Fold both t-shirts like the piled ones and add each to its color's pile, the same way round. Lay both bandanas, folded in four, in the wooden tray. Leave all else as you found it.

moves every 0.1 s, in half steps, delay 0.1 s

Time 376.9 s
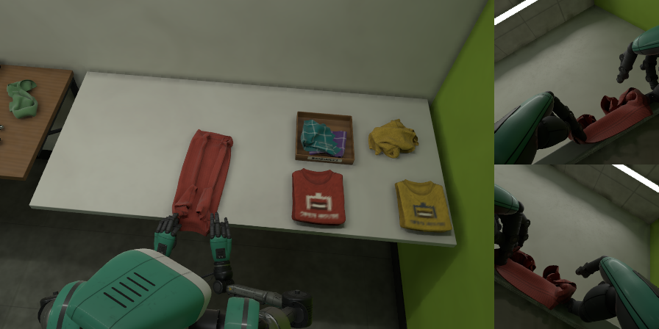C555 R479868429487524596497403524050t516537625i521600626m504603625r487549622l472590609e546833345 L446868432530525592492597477000t507430613i520464619m504415625r487434622l472433609e364841345

Rt500503500 Lm500502500r500502500
Rt500503500
Rt500505500
Rt500506500 Ll500501500
hold
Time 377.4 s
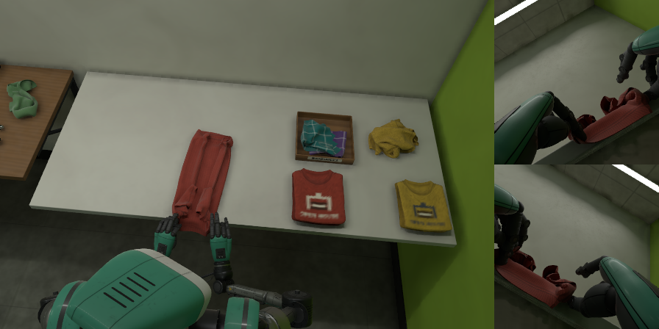C555 R479868429487524596497403524044t515542625i521600626m504603625r487549622l472590609e546833345 L446868432530525592492597477000t507429613i520463619m504417625r487437622l472434609e364841345

hold
Rt501511496i500496501m500493501r498520503l500506498
Rt503525488i500487502m500489500r500547499
Rt505535479i499479502m500485500r501543499
Rt504527483i500483500m500489500r502525496l501501500
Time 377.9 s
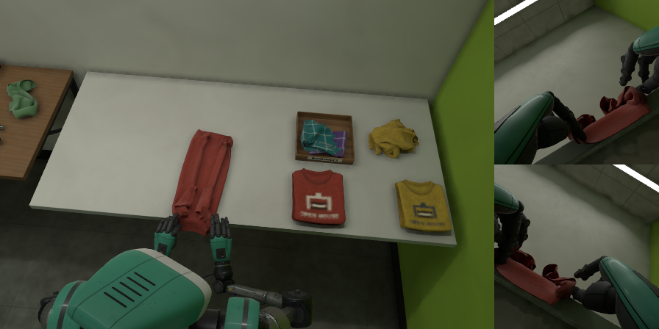C555 R479868430487524596497403524013t517563618i521588629m504594625r486581625l472594607e546833345 L446868433530525592492597477000t507429613i520463619m504417625r487437622l472435609e364841345

Rt497477510i501517496m500499500r501500498l501496501
Rt498476512i501516496m500497500r500497499
Ri500511497m500495500r500495500l500497501
Ri500499499m500495500r500495500l500494501
Ri500496500m500495500r500495500l500492501
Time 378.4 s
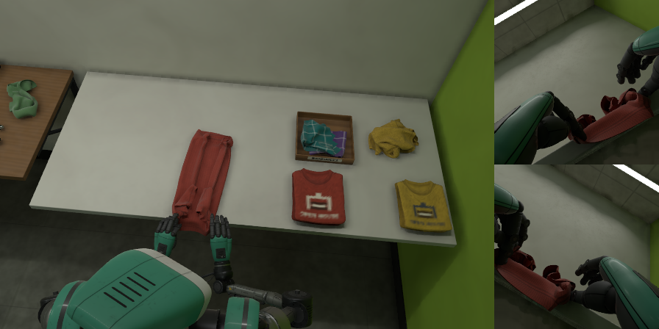C555 R479868430487524596497403524027t515548624i521596625m504584625r488589621l473591608e546833345 L446868432530525592492597477000t507429613i520463619m504417625r487437622l472435609e364841345

Ri500495500m500495500r500495500
Ri500495500m500495500r500495500l500495500
Ri500495500m500495500r500495500l500496500
Ri500495500m500495500r500495500l500496500
Ri500495500m500495500r500495500l500496500
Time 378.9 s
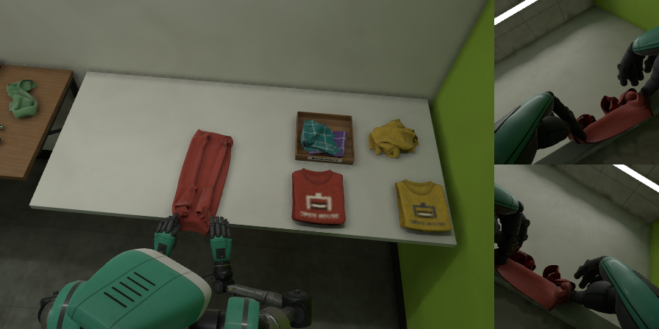C555 R479868430487524596497403524020t515548624i521588625m504577625r488580621l473580609e546833345 L446868432530525592492597477000t507429613i520463619m504417625r487437622l472435609e364841345

Ri500495500m500495500r500495500l500496500
Ri500495500m500495500r500495500l500496500
Ri500495500m500495500r500495500l500496500
Ri500495500m500495500r500495500l500495500
Ri500495500m500495500r500495500l500495500
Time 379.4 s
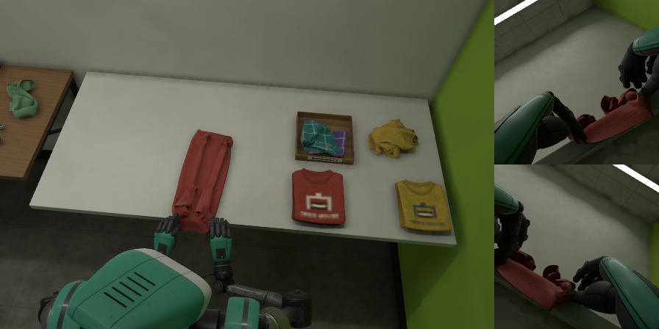C555 R479868430487524596497403524012t515548624i521580625m504569625r488572621l473573609e546833345 L446868432530525592492597477000t507429613i520463619m504417625r487437622l472435609e364841345

Ri500495500m500495500r500495500l500495500
Ri500495500m500495500r500495500l500495500
Ri500495500m500495500r500495500l500495500
Ri500495500m500495500r500495500l500495500
Ri500495500m500495500r500495500l500495500
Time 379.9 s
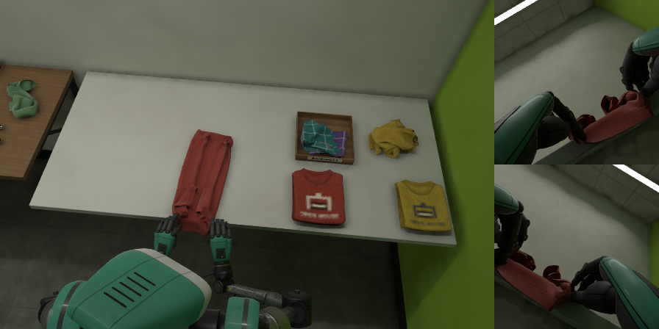C555 R479868430487524596497403524004t515548624i521573625m504561625r488564621l472565609e546833345 L446868432530525592492597477000t507429613i520463619m504417625r487437622l472435609e364841345

Ri500495500m500495500r500495500l500495500
Ri500494500m500494500r500495500l500495500
Ri500494500m500494500r500495500l500494500
Ri500494500m500494500r500495500l500494500
Ri500494500m500493499r500495500l500494500
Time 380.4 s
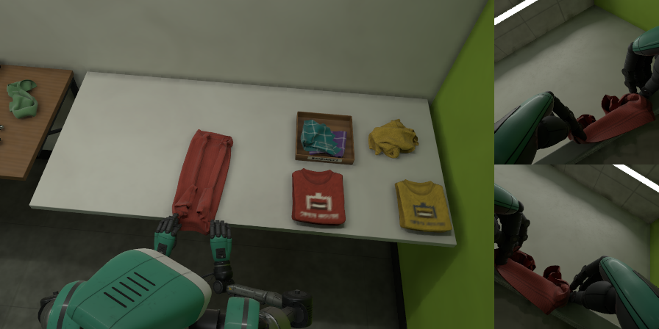C555 R479868430487524596497403524000t515547625i521564626m504553626r488556622l472557609e546833345 L446868432530525592492597477000t507429613i520463619m504417625r487437622l472435609e364841345

Ri500494500m500494499r500495500l501494500
Ri500493500m500498499r500495500l501495500
Ri500492499r500495500
Ri500491499r500496500
Rt500508497i499493497m501496498
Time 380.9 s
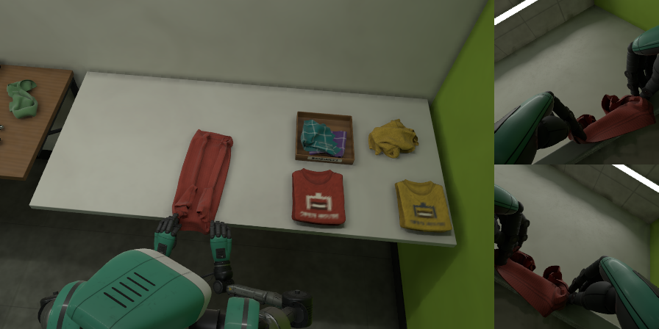C555 R479868430487524596497403524000t515544625i521559627m504551626r488549622l473549610e546833345 L446868432530525592492597477000t507429613i520463619m504417625r487437622l472435609e364841345

Rt501511496i499492497m501495498r500498499
Rt501513496i499492497
Rt501513496i499490497m500495498
Rt501514496r501498499
Rt501515495i499489496
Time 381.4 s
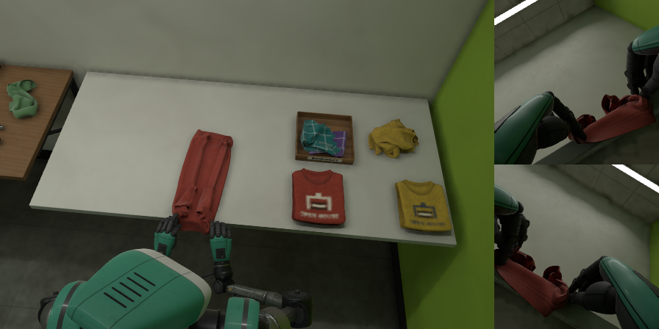C555 R479868429487524596497403523000t515545625i521559627m504550626r487548622l473549609e546833345 L446868432530525592492597477000t507429613i520463619m504417625r487437622l472435609e364841345

Rt502516494i499488496
Rt502517494i499487496m501494497
Rt502518493i499486495
Rt502519493
Rt502520492i500486495r500498499
Rt502521491i499485494m500493496
Rt502522491i499484494
Rt502523490r501497499
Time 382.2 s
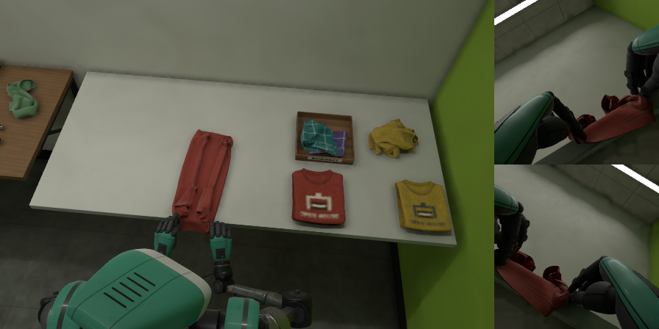C555 R479868429487524596497403523000t515546625i521559627m504549626r487548622l473549609e546833345 L446868432530525592492597477000t507429613i520463619m504417625r487437622l472435609e364841345

Rt503523490i499483494 Lt511488493
Rt502511496i499492497m500502500r499506501l497508502 Lt508501501i500498501m500498500r500495501l500494501
Rt501481503i500514501m500525503r497526504l495524503 Lt505534513i503470509m500492501r500486502l499484501
Rt501460502i499527500m500538501r499545501l498540499 Lt501563512i503450507m500488500r500471500l497473498
Rt501455501i499533499m501539499r500535499l501535496 Lt504568509i502450505m500489500r501477500l499476496
Rt500466497i500524497r502519497 Lt510556499i499465498r501486499l501485496
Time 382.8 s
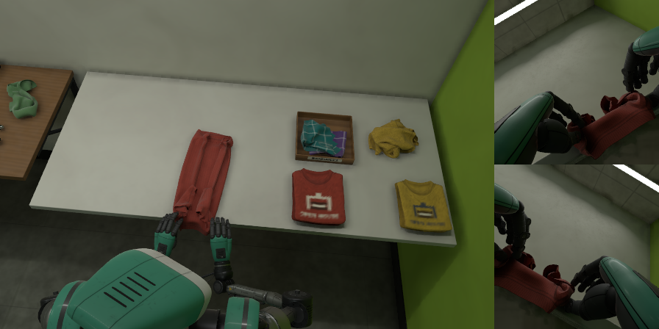C555 R479868430487524596497403524042t515522627i521579628m503579628r486582625l468581611e546833345 L446868432530525592492597477038t508470626i522427628m504408625r487415623l470413609e364841345

Ri500512498m501511498r501510498l503510496 Lt507526497i498484497r500492498
Lt503508499m500501500r500495499
Lt499497501i500498500m500500499l501500500
Rm500501500 Lt499495501m500499500r500499500
Lm500499500
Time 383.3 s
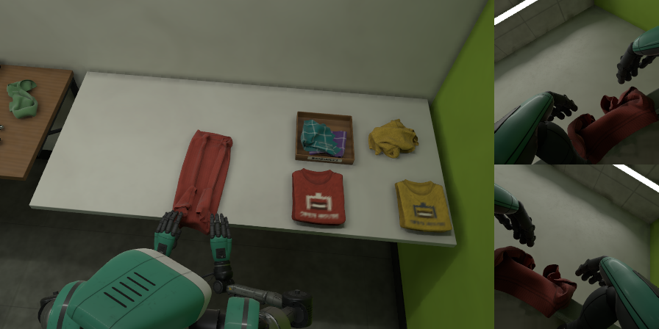C555 R479868430487524596497403524084t515498624i521597625m504596625r487597622l472595607e546833345 L446868432530525592492597477087t515505624i521403625m504404625r488403622l472403606e364841345

Rl500502499 Ll500499500
hold
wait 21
R500498498
hold
hold
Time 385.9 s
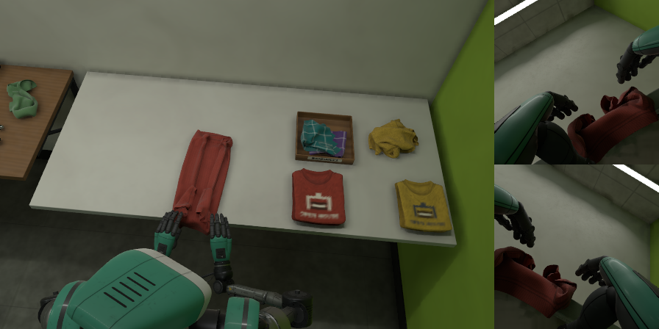C555 R479868429487524596497403524084t515497624i521597625m504596626r487597622l473595607e546833345 L446868432530525592492597477084t515503625i521403626m504403625r488403622l473403606e364841345

hold
R500502500t500496500i500503500m500504500r500504500l499505498 L500504498504502499500t500506499i500495499m500495500r500494500l500495498
R500506498504500499500t500491499i500505500m500509500r500508500l499509495 L499508496505502497500t500510498i500493499m500490500r500492500l499492496
R499512496506498501500i500505500m500509500r500508500l500507496 L497512495509504496500i500494499r500492500
R497514496509498502500t500495499i500506499r500506499l500506497 L496516493513504495500i500496499
R496512499511498502500 L495516495515504495500m500499500r500498500
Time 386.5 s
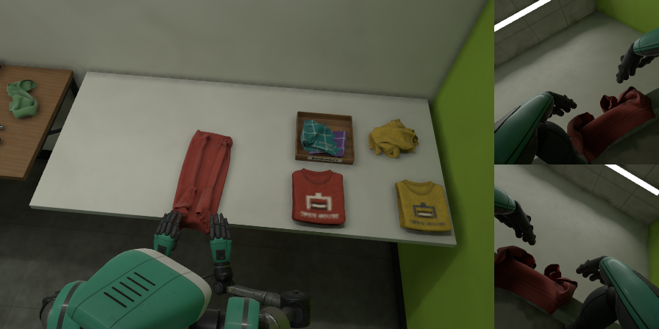C555 R478869429486521597497402521096t515489623i521603625m504605626r487605622l473600604e545834345 L445870432533520592493598482096t515512623i521396625m504394625r488394622l472396602e365842346

R492508500511496502500 L494514499515504495500i500498500
R488506502508496500500 L495512503515504495500
R485504505508496500500 L495512503515502495500
R483502508508496500500 L495508507513502493500
R483502508506496501500 L496508509513502495500
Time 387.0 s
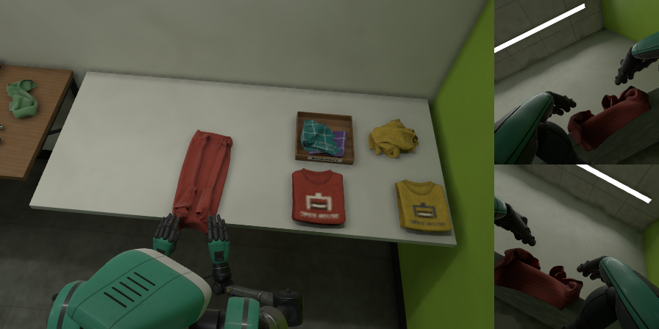C555 R476871430483513598497401512096t515488623i521606624m504606626r487607621l472604603e540836346 L444873432536505593498600495096t515512623i521394624m504393625r488393622l471395602e371843349

R489500508502498502500 L497504515511500496500
R495498507 L499502516507500496500
R499496506 L500500518
R499496504 L501500516502500500500
R501498504 L501498514
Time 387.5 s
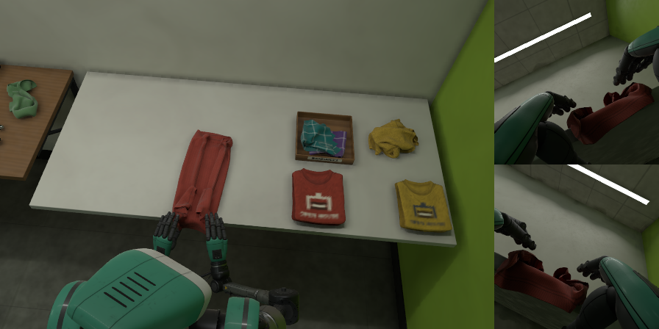C555 R474871432481511598498401511096t515488623i521606624m504606626r487607621l472604603e537837348 L443873436537497593501600502096t515512623i521394624m504393625r488393622l471395602e378844352

R501498504 L502500508
L501500504
hold
hold
hold
hold
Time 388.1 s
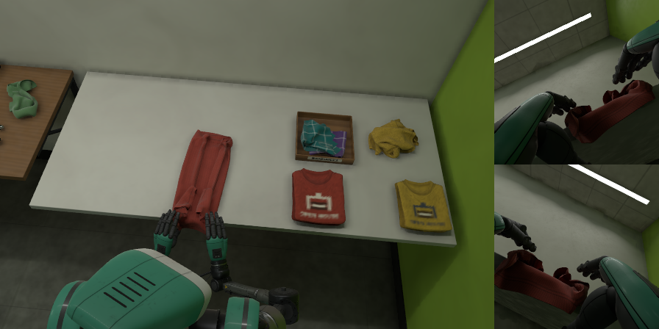C555 R474871432481511598498401511096t515488623i521606624m504606626r487607621l472604603e537837348 L444873437537497593501600503096t515512623i521394624m504393625r488393622l471395602e379844353

hold
hold
L498500498
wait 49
R500498498t500508502i500497501m500497500r501496500l500497502 L499498496t500491502i500507501m500504500r500503500l501502501
Rt500510501i500495501m500495499r501494500l500496502 L501496494498500500500t500489502i500509501m500505500r500505500l501503502
R499498496i500496501m500496500r500494500l500496502 L498496492t500491501i500507501m500505500
Rt500505500i500494500m500495500r500494500 L499494494498500500500t500495500i500506500m500505500r500504500l500502501
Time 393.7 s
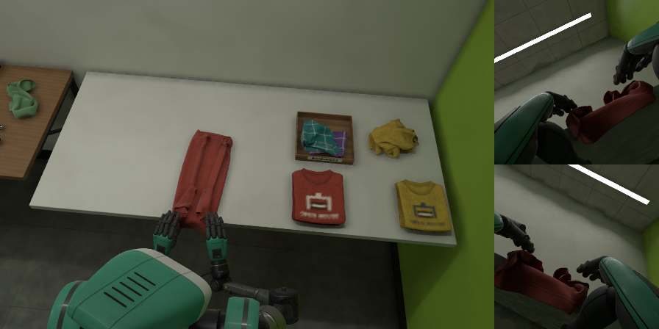C555 R474871432481511598498401511094t515494624i521603625m504603625r488603621l472601604e537837348 L443873437537497593501600502092t515506624i521401625m504397625r488396622l472397603e378844353

R500496498t500505500i500495500m500494500r500494500 L499496494498500500500t500496500i500505500m500505500r500504500l500504502
R502496498t500506500i500495500r500494500 L499494494496500503500t500495500i500505500m500505500r500504500l500504502
Rt500506500i500495500m500495500r500494500 L499496494t500495500i500505500m500505500r500504500l500505502
R500498498t500506500i500495500m500495500r500494500 L499494494498500500500t500495500i500505500m500505500r500504500l500505502
Rt500506500i500495500m500495500r500494500 L499496494498500500500t500495500i500505500m500505500r500504500l500505502
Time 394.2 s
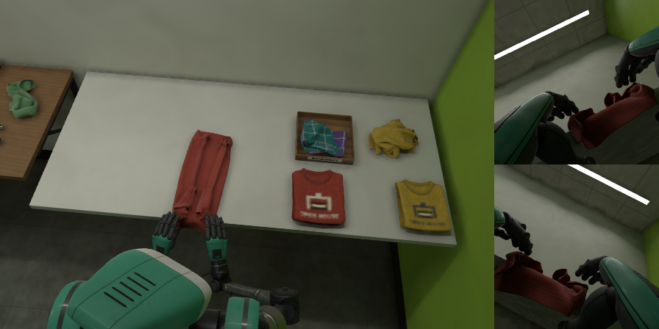C555 R474870431481511598498401511076t515504624i521594625m504595625r488594621l472599605e538836348 L443872435537500593500600500075t515497624i521409625m504404625r488403622l473405607e375844351

R500496498t500505500i500495500m500495500r500494500l500504498 L499496494496500501500t500496500i500505500m500505500r500504500l499506501
Rt500505500i500495500m500495500r500494500 L501496496t500496500i500505500m500505500r500504500
R500496498t500504500i500495500m500495500r500494500 L499496496498500500500t500496500i500505500m500505500r500504500l499504500
Rt500504500i500495500m500495500r500495500 L500496498498500500500t500496500i500505500m500505500r500504500l500504500
R500498498t500503500i500495500m500495500r500495500 L500496498t500496500i500505500m500505500r500504500l500505500
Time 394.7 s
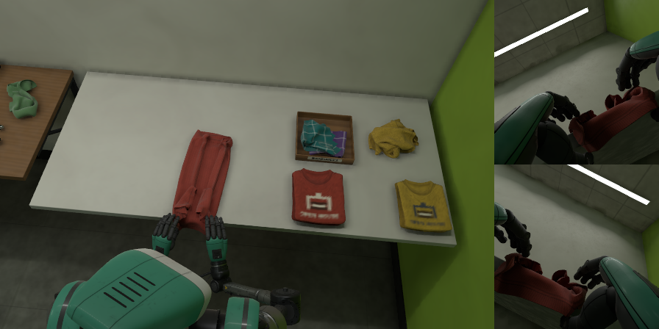C555 R474869431481511598498401511060t515511624i521586625m504587625r488584621l472603603e538836348 L443871434536502593499600498061t515491624i521417625m504412625r488409622l472415609e372843350

R500498498t500503500i500495500m500495500r500495500 L500496498498500502500t500496500i500505500m500505500r500505500l500504500
Rt500503500i500495500m500495500r500495500 L500494498496500503500t500496500i500505500m500505500r500505500l500504500
R500498500t500503500i500495500m500495500r500495500 Lt500496500i500505500m500505500r500505500l500504500
R500496500t500503500i500495500m500495500r500496500 L500496500498500500500t500496500i500505500m500505500r500505500l500504500
Rt500503500i500495500m500495500r500496500 L500496500498500500500t500496500i500505500m500505500r500505500l500504500
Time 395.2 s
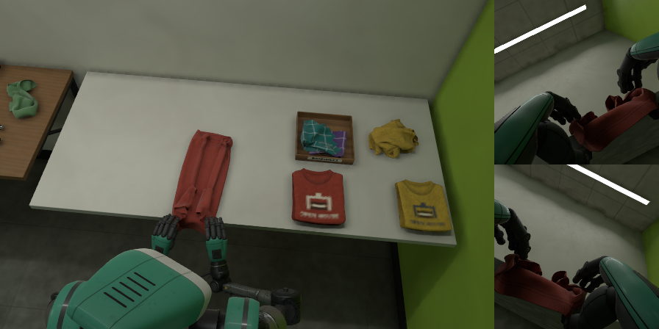C555 R473869431481511598498401511048t515516624i521578625m504579625r488576621l472603603e538836347 L443870433536505593498600495047t515485624i521425625m504420625r488417622l473422609e370842349

Rt500503500i500495500m500495500r500496500 L500494500496500501500t500496500i500505500m500505500r500505500l500504500
R500498498t500503500i500495500m500495500r500496500 Lt500496500i500505500m500505500r500505500l500504500
Rt500503500i500495500m500495500r500496500 L500496498498500500500t500496500i500505500m500505500r500505500l500505500
R500498498498500500500t500503500i500495500m500495500r500496500 L500496498498500500500t500496500i500505500m500505500r499505500l500505500
R502498500t500503500i500495500m500495500r500496500 L500496498496500501500t500496500i500505500m500505500r499505500l500505500
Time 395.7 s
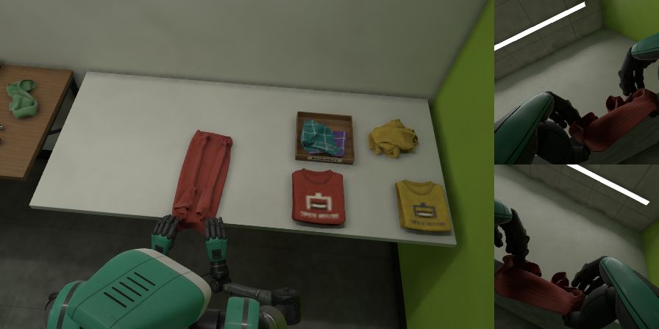C555 R473869431481511598498401511036t515520624i521570625m504571625r488570621l472603603e539836347 L443869433536507593497600493033t515479624i521433625m504428625r488424622l473428609e369842349

R502496500t500503500i500495500m500495500r500496500 L500496500t500495500i500505500m500505500r500505500l500505500
R500496500500500498500t500503500i500495500m500495500r500496500 L500496500498500502500t500495500i500505500m500505500r500506500l500505500
Rt500503500i500495500m500495500r500496500 L500494500498500502500t500495500i500506500m500505500r500506500l500505500
R500498500t500503500i500495500m500495500r500496500 Lt500495500i500506500m500505500r500506500l500506500
R500498498498500500500t500503500i500494500m500495500r500496500 L500496498496500501500t500495500i500506500m500505500r500506500l500506500
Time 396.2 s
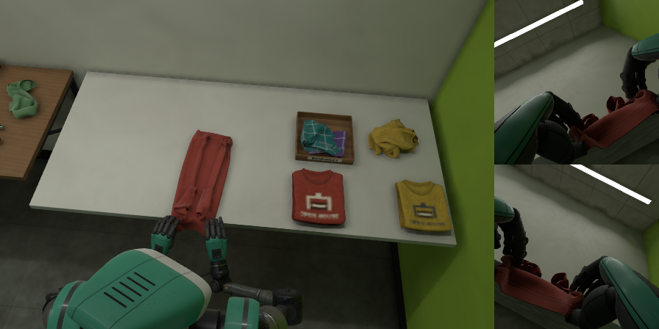C555 R473868431482512598497401512024t515525624i521562626m504564625r488563621l472603603e540836347 L443868433536510593496600491019t515472625i521441626m504436625r487433622l473437609e367841349

Rt500504500i500494500m500495500r500496500 Lt500495500i500507500m500505500r500506500l500506500
R500498500498500500500t500504500i500494500m500495500r500496500 L500496500496500501500t500494500i500507499m500505500r500506500l500506500
R500498500t500504500i500493500m500494500r499496500 L500496500t500494500i500508498m500506500r500506500l500506500
R500498500498500500500t500504500i500493499m500494499r499496500 L500496500t500493500m500506500r500506500l500506500
R500498500t500504500i500492498m500493499r500496500 L500496500498500500500t500492499i500504499m500506499r500506500l500505500
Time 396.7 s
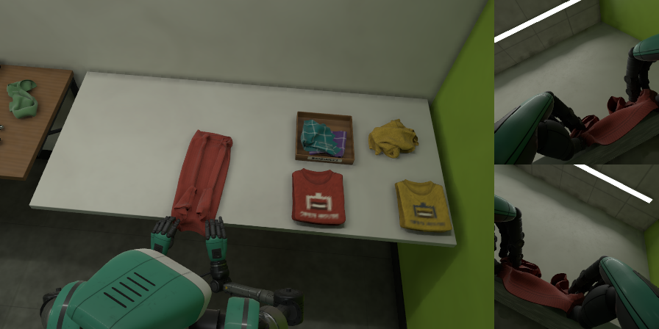C555 R473868430481513597498401513011t515530624i521555626m504557626r488557621l472603603e540835347 L443868433536513592495599488007t515467625i521447626m504443626r487443622l472446610e365841348

Rt500504500m500493499r500495500 Lt500496499m500507499r500506500
Rt500504500m500493499r500495500 Lm500508499r500506499
Rt500505500m500493499r500495500 Lr500505499
Rt500506499m500497498r500495500 Lt501478493i498512496m501506496
Rt500507500 Lt504464485i497520492m501509494
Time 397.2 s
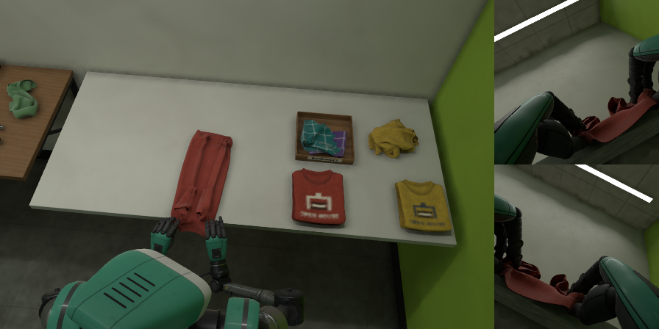C555 R473867430482513597498401513004t515533625i521551626m503553628r487550621l472603603e541835347 L443867433536513592495599487005t515467626i522447626m504448628r487452621l472451610e364840348

Rt500511497i499493498m501493497 Lt506454475i497526487m501513491
Rt502525490i498485494m501488495 Lt506456476m501514492
Rt505539479i497476488m502482492l500499501
Rt506542477i498475487m502482491
Rl500498501
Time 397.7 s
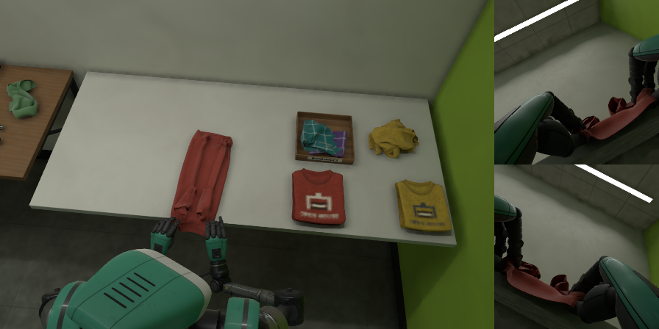C555 R473867430481513597498401513002t514535625i519551626m503552627r487547622l472603603e541835347 L443867433536513592495599487001t515463625i522447626m504446627r487453621l472451610e364840348

Rl500497501 Lm500515492
Rl500497501
R500500500496500499500l500497502 L500498500496500501500
R502492498490500500500l500497501 L501490496490500502500
R503480493482500502500 L502478491482500502500
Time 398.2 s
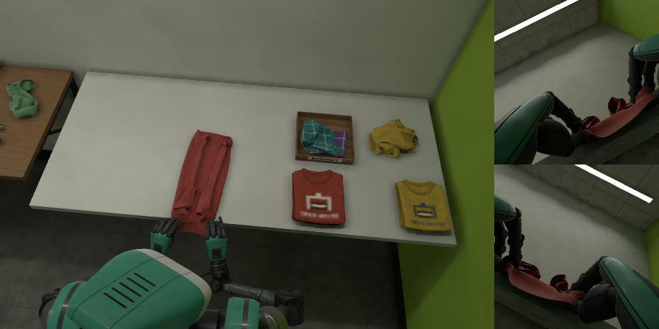C555 R473867430482514597498401514001t516536625i521551626m504552628r487546621l473595607e541835347 L443867433536514592495599487001t516463625i522447626m508446627r487453621l472451610e364840348

R504468489472500504500l500492503e547470490 L501464485474500503500
R503458487468500503500t504535482i497478489m501485492 L501454484470500502500
R501454487466498503500t502528488i498482492m501488494l500495501 L500450482468500503500
R501456487466498503500t501521492i498486494m501490495l500501500 L503452483466500503500
R504456489468500503500r500501500 L503452485468500503500
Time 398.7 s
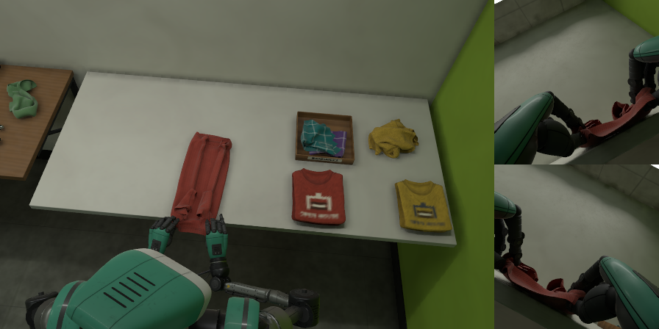C555 R474860428481536592499407536001t516535625i521551626m504551627r487546621l472587610e552828344 L443859430535535587493593465001t516463625i522447626m508446627r487453621l472451610e354835343

R504456489468500503500 L503452487468500503500
R502456489466500503500 L501452487468500503500
R502454489466500505500 L501450487468500503500e477472515
R502454489466500505500 L502450489468500503500
R502454489466500503500e522462510 L502452489466500503500
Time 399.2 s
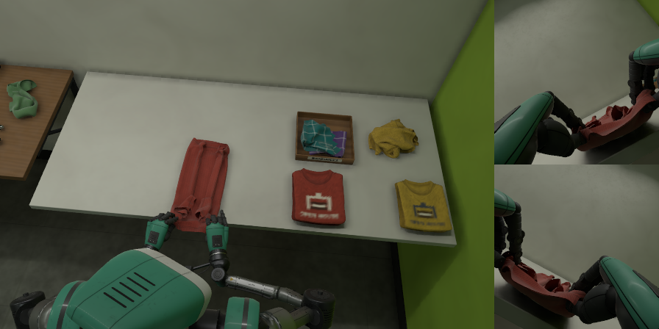C555 R475849424480560577502421562001t515534625i520551626m504550627r487547621l472589609e561821341 L444848426534559573491579440001t516463625i522448626m508446627r487453621l472451610e347829342

R502452489468500503500t502524491i499485494e517458515 L502450491466502503500
R502450489468500503500 L502450491466502503500
R502450491466500503500 L502448489466500503500
R500448490464498503500 L504446489466500503500
R500448490464498505500t503529488i501484493m501490494 L504446491466500503500
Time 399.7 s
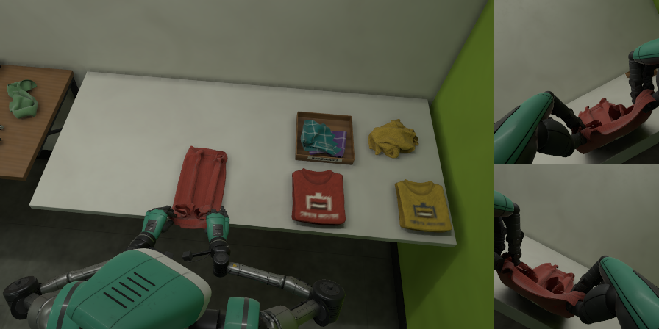C555 R475838421478579557504442581001t515534625i518550625m504550627r487547621l472589609e565811345 L444836423532579552489558419001t516463625i522448626m508446627r487453621l472451610e345822350

R502446489466500505500t504533486i501482492m501489494 L503446493466500503500
R502444491466500503500t504536483i499480490m500488493l501500500e502456528 L503444493464500503500
R500446490468500503500t504539480i496478489m499487493e498456529 L502446491466502503500e522474555
R500450490470500502500t504543477i496476488m498486492 L503450493470502502500
R500458492474498501500t504540479i496478489 L501458496476500503500
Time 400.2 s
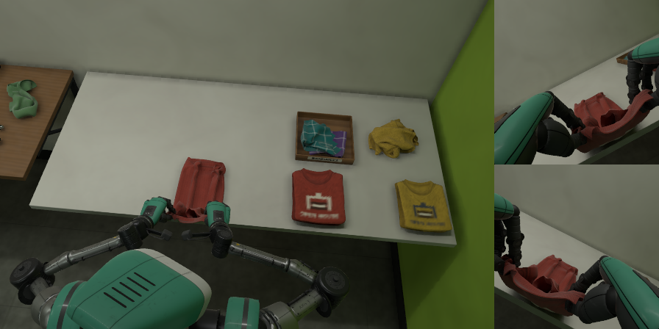C555 R476825418475591532505468595000t517534625i522549625m507550627r487547621l472588609e566801351 L445823420530591527487532406001t515463625i522448626m508446626r487453621l472451610e349817363

R499468494480498502500t504537482i496479490m501488494 L501468496482500502500
R499480496488500500500t503534484i497482491m502490494 L501480496488500500500
Rt502526490i497486494m501492496l500501500 L500490498494500501500
R500496500498500500500t501523492i498488495m500492496
hold
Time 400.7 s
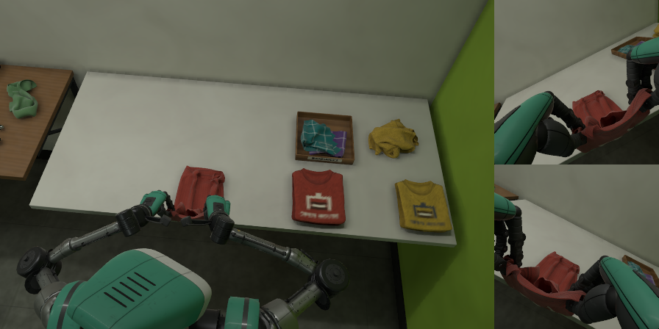C555 R476818417475595519505482598000t516536625i523549625m503548626r487547621l472589609e565796354 L445816419529595514487518403001t515463625i521448626m508447626r487453621l472451610e353814369

hold
hold
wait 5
B505500500
B514500500
B523500500
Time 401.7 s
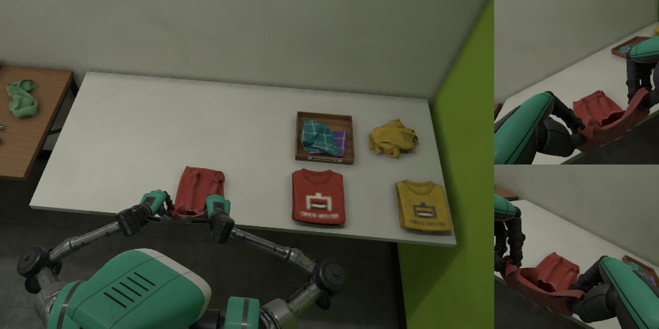C555 R476818417474595519505482598000t516536625i524548625m504549627r487547621l472589609e565796355 L445816419529595514487518403001t515463625i521448626m508447626r487453621l472451610e353813370

L502504510 B530500500
R501504506 B534500500
B536500500
B534501500
B529501500
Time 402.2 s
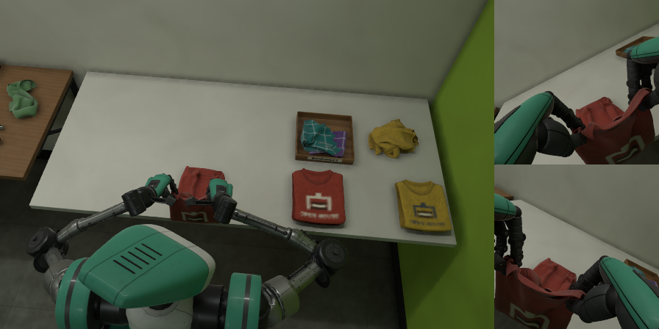C555 R477818434474595518505482598000t516536625i524548625m504549627r487547621l472589609e566796369 L447816436528595514487518403001t515463625i521448626m508447626r487453621l472451610e355814385

B522500500
B514500500
hold
hold
hold
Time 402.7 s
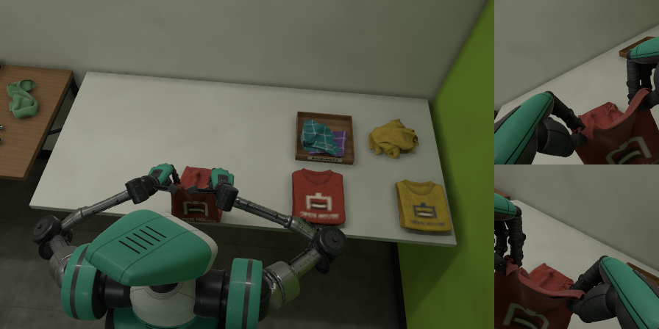C555 R478818442474595518505483598000t516536625i524548625m504549627r487547621l472589609e567796379 L447816444528595513487518402001t515463625i521448626m508447626r487453621l472451610e356813395

hold
hold
hold
hold
hold
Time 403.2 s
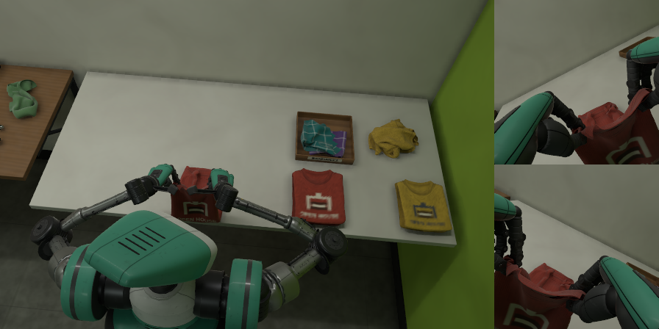C555 R478818442474595518505482598000t516536625i524548625m504549627r487547621l472589609e567796379 L447816444528595514487518403001t515463625i521448626m508447626r487453621l472451610e356814395

hold
hold
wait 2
R500500510494500501500 L500500512494500501500
R501500524488500500500 L501500526488500500500
R502502540480500502500 L504504546480500502500
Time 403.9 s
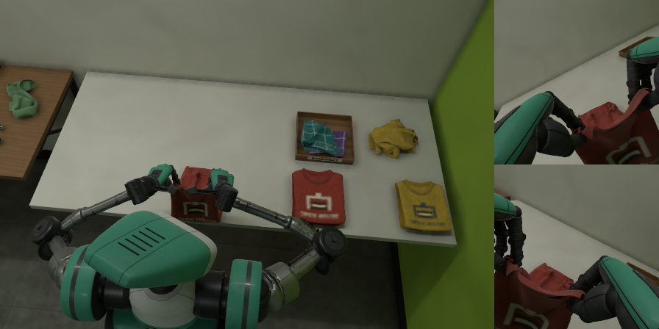C555 R478818442474595517505484598000t516536625i524548625m504549627r487547621l472589609e567796379 L447816444528595513487517402001t515463625i521448626m508447626r487453621l472451610e356813395

R502506551476500503500 L504508556476500501500
R502510557474500503500 L505510562474500501500
R502512557476500503500 L502514561476500501500
R503516553476498503500t502526489i496487494m500491495 L504518558476500503500
R502520551478498503500t502524491i496488495m500492496 L504522556478500503500
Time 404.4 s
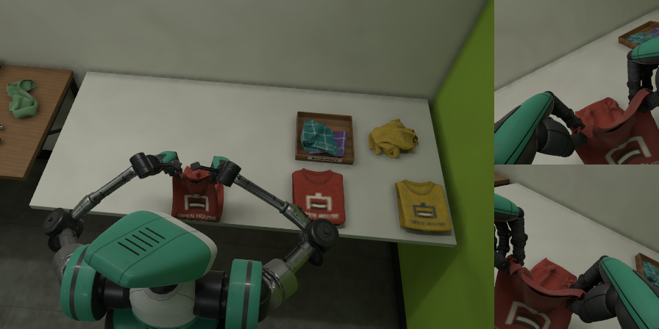C555 R478821454472596498506504600000t516536625i524548625m504549627r487547621l472589609e560796387 L448819457527596493487496401001t515463625i521448626m508447626r487453621l472451610e364812402

R502524551480500502500t503527488i498485493m501491495 L505526554480500502500
R504530548482502502500t504526489 L503532553482498502500
R504534546484500501500t502523491i496487495m501492496e470500523 L502536549486498501500
R503538542488500500500t504526489i499484493m501490495e472500520 L503540544488500500500
R502540538488500500500t504530486i499482491m502489494 L504544540488500500500
